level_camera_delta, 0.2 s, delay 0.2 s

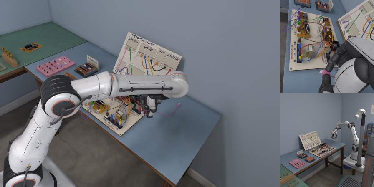R 103 724 671, -9 99 -14, -32 10 94, 0, tips 25 52 154, 26 81 156, 9 64 89, -15 62 79, -32 59 72. Base. Camera 1719, 7 66 74, 99 -11 0

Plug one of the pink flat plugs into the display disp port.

R514420515499528481500t501511495i502489494m500499501r500500500l501500501
